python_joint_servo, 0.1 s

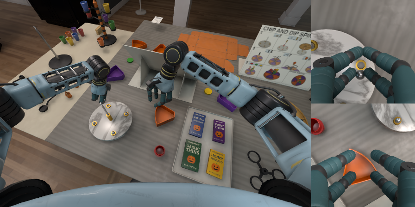R joints 60 20 -63 88 80 -94 21, 448 -3 184, -20 29 -94, 78 63 3, 20, tips 19 -18 131, 19 18 132, -19 19 131, -19 -19 131. L joints 70 42 -88 82 63 -88 -140, 524 289 97, 1 30 -95, 100 -7 -1, 0, tips 19 6 131, 19 -7 131, -19 -18 131, -19 9 131. Torso joints 741. Base. Head 0 57. Camera 125 1 658, 54 0 -84, 0 -100 0
right.servo_j([1.049, 0.353, -1.102, 1.532, 1.389, -1.643, 0.370])
right.gripper.move(0.020)
right.move_thumb(0.019, -0.018, 0.131)
right.move_index(0.019, 0.018, 0.132)
right.move_middle(-0.019, 0.019, 0.131)
right.move_ring(-0.019, -0.019, 0.131)
left.servo_j([1.216, 0.731, -1.529, 1.440, 1.091, -1.543, -2.449])
left.gripper.move(0.000)
left.move_thumb(0.019, 0.006, 0.131)
left.move_index(0.019, -0.007, 0.131)
left.move_middle(-0.019, -0.018, 0.131)
left.move_ring(-0.019, 0.009, 0.131)
torso.move(0.741)
base.move(0.000, 0.000, 0.000)
head.move(-0.001, 0.994)

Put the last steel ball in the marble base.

right.servo_j([1.148, 0.526, -1.117, 1.706, 1.439, -1.817, 0.064])
right.move_index(0.019, 0.018, 0.131)
right.move_ring(-0.019, -0.018, 0.131)
left.servo_j([1.166, 0.680, -1.569, 1.385, 1.024, -1.496, -2.420])
left.move_thumb(0.019, 0.003, 0.130)
left.move_index(0.019, -0.004, 0.129)
left.move_middle(-0.019, -0.013, 0.130)
left.move_ring(-0.019, 0.004, 0.129)
head.move(-0.003, 0.994)
